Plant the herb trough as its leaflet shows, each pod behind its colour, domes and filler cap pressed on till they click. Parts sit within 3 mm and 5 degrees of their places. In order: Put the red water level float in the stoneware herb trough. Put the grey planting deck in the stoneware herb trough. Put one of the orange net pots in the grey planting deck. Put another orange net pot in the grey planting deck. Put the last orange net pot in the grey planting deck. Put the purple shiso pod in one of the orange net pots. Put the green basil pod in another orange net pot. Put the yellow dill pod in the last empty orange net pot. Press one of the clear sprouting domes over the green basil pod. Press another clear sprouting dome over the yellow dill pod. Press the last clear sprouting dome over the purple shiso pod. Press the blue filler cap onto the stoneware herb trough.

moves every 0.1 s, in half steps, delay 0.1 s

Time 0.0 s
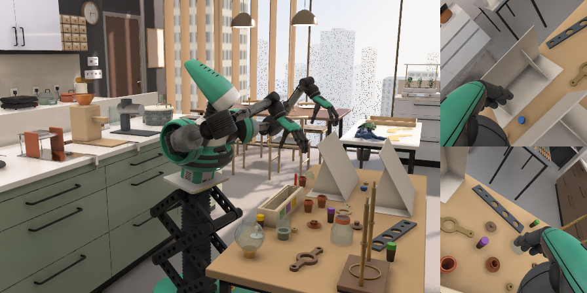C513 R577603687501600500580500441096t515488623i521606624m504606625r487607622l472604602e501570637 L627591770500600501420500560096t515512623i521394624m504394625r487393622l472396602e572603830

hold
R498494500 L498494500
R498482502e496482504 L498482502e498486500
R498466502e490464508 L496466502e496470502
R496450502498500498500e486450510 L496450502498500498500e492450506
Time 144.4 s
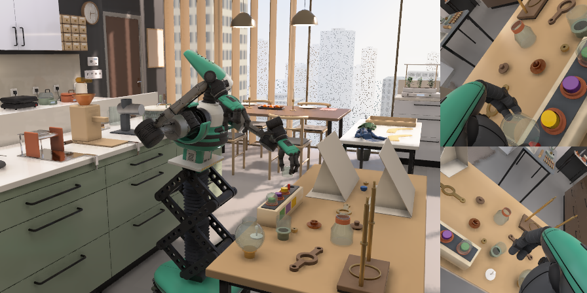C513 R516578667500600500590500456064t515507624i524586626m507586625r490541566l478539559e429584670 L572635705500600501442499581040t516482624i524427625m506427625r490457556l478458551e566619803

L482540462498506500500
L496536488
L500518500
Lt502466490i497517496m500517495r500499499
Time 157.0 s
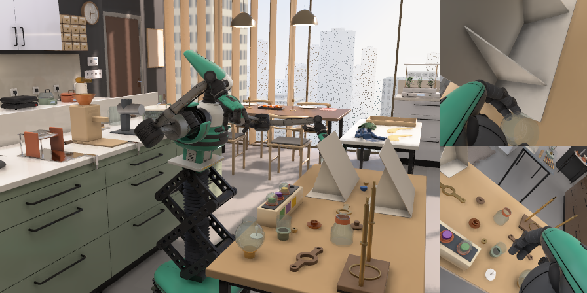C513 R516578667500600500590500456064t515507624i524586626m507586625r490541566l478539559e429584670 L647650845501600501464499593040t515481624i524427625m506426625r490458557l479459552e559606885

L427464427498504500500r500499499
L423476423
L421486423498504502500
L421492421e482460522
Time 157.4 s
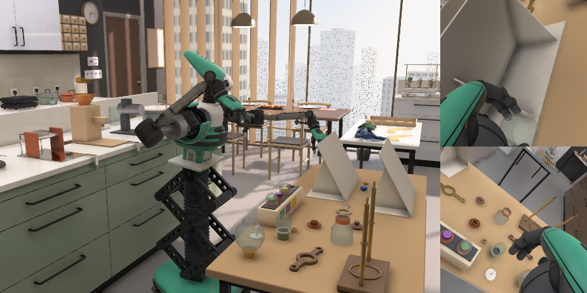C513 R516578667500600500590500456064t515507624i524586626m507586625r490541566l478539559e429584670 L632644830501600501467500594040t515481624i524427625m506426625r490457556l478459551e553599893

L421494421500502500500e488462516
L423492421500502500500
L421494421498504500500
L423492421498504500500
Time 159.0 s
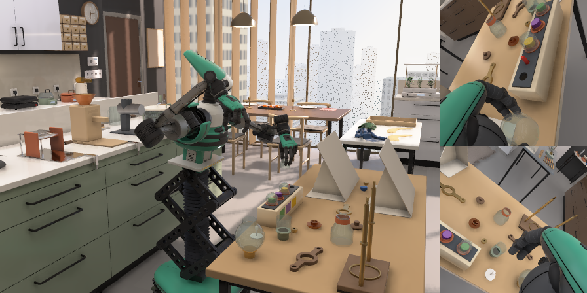C513 R516578667500600500590500456064t515507624i524586626m507586625r490541566l478539559e429584670 L578639756499600500475499597040t515481624i524427625m506426625r490457556l478459551e570623854

L473492392498504500500
L473494392498504500500
L475494392
L475492392498502498500
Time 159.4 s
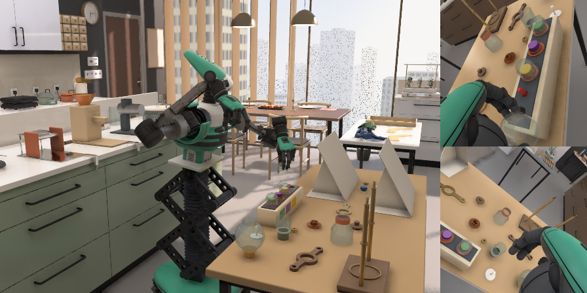C513 R516578667500600500590500456064t515507624i524586626m507586625r490541566l478539559e429584670 L572637734500600501478499598040t515481624i524427625m506426625r490457556l478459551e572623831

L475492392498504500500
L475494392
L475494392498502500500
L475494392498502498500
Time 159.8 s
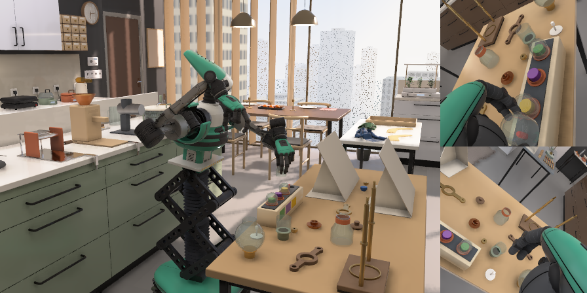C513 R516578667500600500590500456064t515507624i524586626m507586625r490541566l478539559e429584670 L567636711499600501480499598040t515481624i524427625m506426625r490457556l478459551e569619810

L475496394498504500500e477454414
L477504400498504500500e485436428
L481516412e487434440
L489532440e492458464
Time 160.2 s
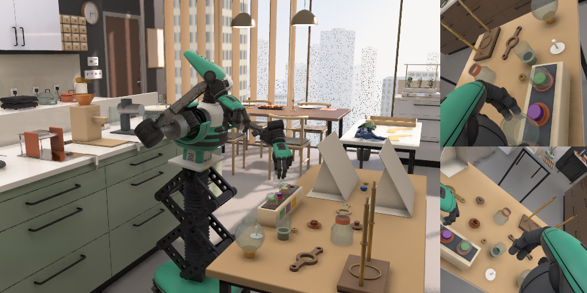C513 R516578667500600500590500456064t515507624i524586626m507586625r490541566l478539559e429584670 L561636690500600501483499599040t515481624i524427625m506426625r490457556l478459551e565607793

L498540470496500500500e498482488
L504530492e504496502
Le504500504
hold
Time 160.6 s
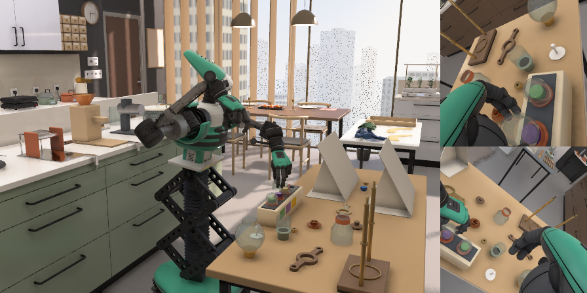C513 R516578667500600500590500456064t515507624i524586626m507586625r490541566l478539559e429584670 L560643684500600500483500599040t515481624i524427625m506426625r490457556l478459551e565605791

hold
L500510500
L502520498e500498500
L502526498e500496498
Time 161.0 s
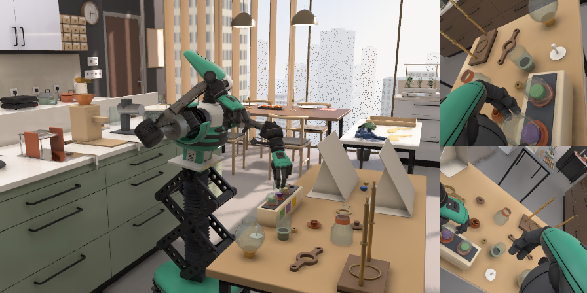C513 R516578667500600500590500456064t515507624i524586626m507586625r490541566l478539559e429584670 L560644684500600500483500599040t515481624i524427625m506426625r490457556l478459551e565605791

L502524498500500502500e502494498
L502524500e502496498
L502520500e502496500
L502516500500500500500e502494500
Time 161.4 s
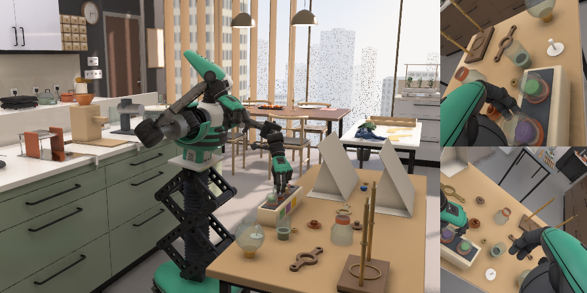C513 R516578667500600500590500456064t515507624i524586626m507586625r490541566l478539559e429584670 L561649683499600500483500599040t515481624i524427625m506426625r490457556l478459551e565604792

L500516502e504494500
L500512500e502494500
L500514500e502494500
L500518500e502494498
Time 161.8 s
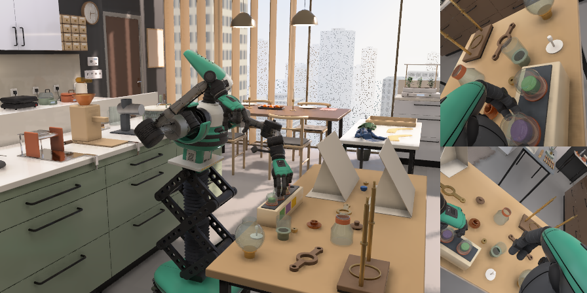C513 R516578667500600500590500456064t515507624i524586626m507586625r490541566l478539559e429584670 L561651683499600500483500599040t515482624i524427625m506427625r490457556l478459551e566602791

L500524500e502498500
L502528500
L502530502
hold
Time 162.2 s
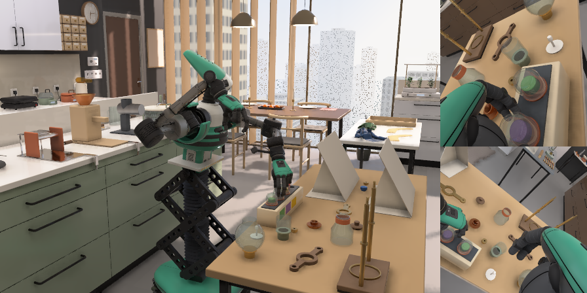C513 R515578667500600500590500456064t515507624i524586626m507586625r490541566l478539559e429584670 L561652683499600499483500599040t515483624i523428625m506428625r490457556l478459551e566601791

hold
L500520502
L500510502
L500498502
L500486502
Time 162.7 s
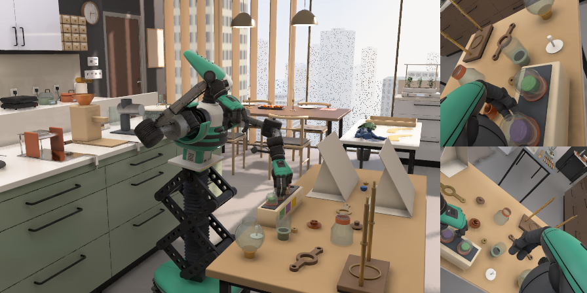C513 R516578667500600500590500456064t515507624i524586626m507586625r490541566l478539559e429584670 L561652683499600500483500599040t515482624i523428625m506427625r490457556l478459551e566601791

L500486502
hold
hold
L500498500
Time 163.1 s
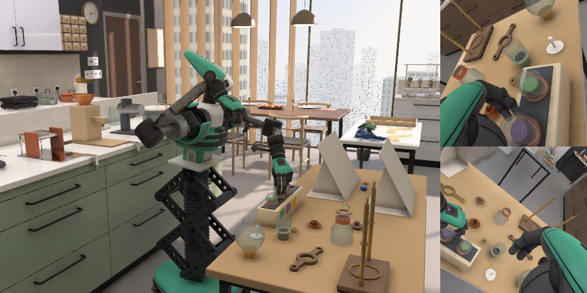C513 R516578667500600500590500456064t515507624i524586626m507586625r490541566l478539559e429584670 L561650684499600501483499599040t515482624i523428625m506427625r490457556l478459551e567600792

hold
hold
L500506500
L500510500
L498510500
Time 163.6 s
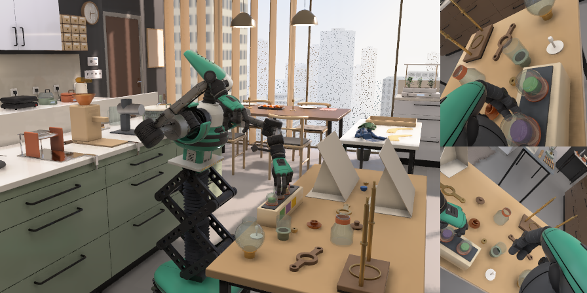C513 R516578667500600500590500456064t515507624i524586626m507586625r490541566l478539559e429584670 L561651684499600501483499599040t515482624i523428625m506427625r490457556l478459551e566601791

hold
L500500500
hold
Lt503467491i498516496m500516495
Lt501488498i500506499m500506498
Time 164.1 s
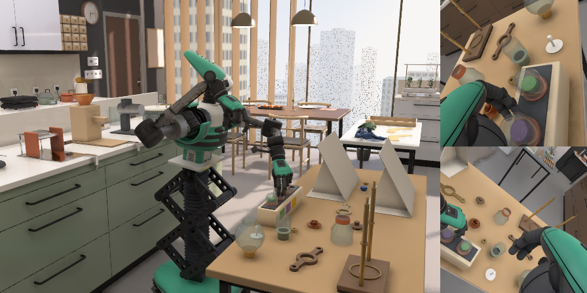C513 R516578667500600500590500456064t515507624i524586626m507586625r490541566l478539559e429584670 L561651683499600501483499599041t515483624i524428625m506427625r490457556l478459551e566601791

Lt500501500i500499500m500499500
Lt500501500i500499500m500499500
Lt500501500i499498500m500498500
Lt500501500i500498500m500498500
Lt500505500i500494500m500494500r500501501l500501501
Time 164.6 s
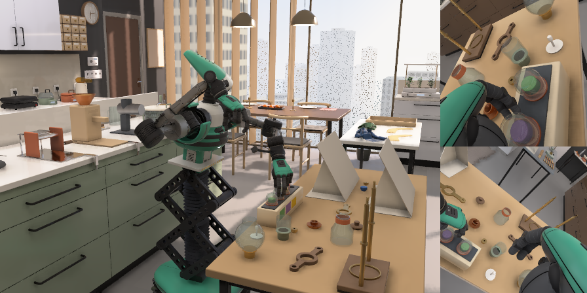C513 R516578667500600500590500456064t515507624i524586626m507586625r490541566l478539559e429584670 L561651683499600501483499599046t514486624i523425625m506425625r490457556l478459551e566601791

Lt501509499i500489500m500489500r500503503l501502503
Lt501508500i500489500r500502506l500502505
Lt500504500i500493500r500501504l500501503
Li500498500r500500503l500500502
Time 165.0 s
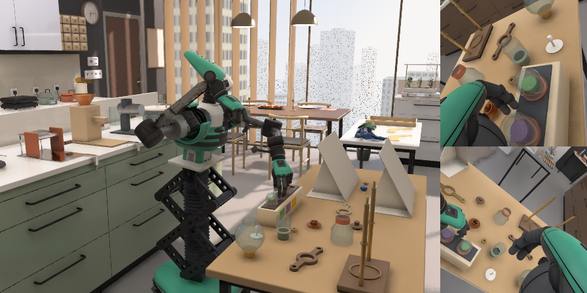C513 R516578667500600500590500456064t515507624i524586626m507586625r490541566l478539559e429584670 L561651683499600501483499599065t515494624i524414625m506414625r490460561l478461555e566601791

Lt500499500r500500502l501500502
hold
L500496500r500500502
L500490500r500500502l500500502
L498468500r500500502e506466500
L498444502r500500502l500500502e510448500
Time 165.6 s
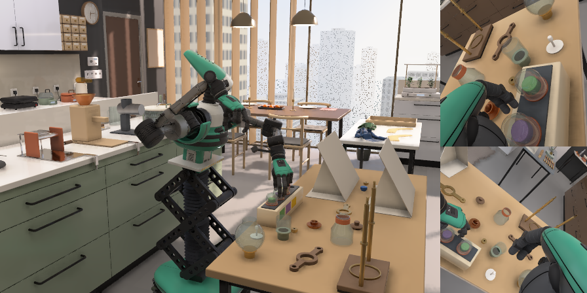C513 R516578667500600500590500456064t515507624i524586626m507586625r490541566l478539559e429584670 L561650683499600501483499599064t515493624i524414625m506414625r490460564l479461558e567599791

L500416502e510442500
L500402504500498500500r500500501e508434500
L502390506500496500500e506426504
L506388514500496500500e506418510
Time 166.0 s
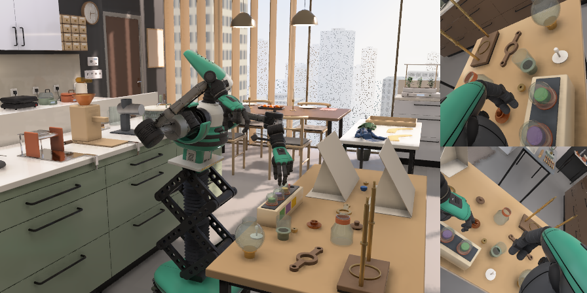C513 R516578667500600500590500456064t515507624i524586626m507586625r490541566l478539559e429584670 L561633684499600500482500598064t515493624i524414625m506414625r490460566l479461559e569585792

L514396528500496500500e512430526
L524402542e516444534
L537416558500498500500
L545432572500496500500
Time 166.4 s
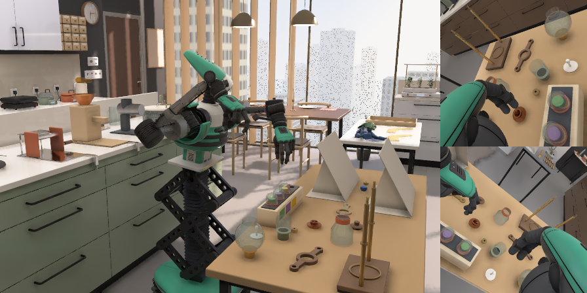C513 R516578667500600500590500456064t515507624i524586626m507586625r490541566l478539559e429584670 L565612690500600500480500598064t515493624i524414625m506414625r490460566l479461559e572573799

L551454583
L557470589502496500500
L559484593
L559496595500496500500
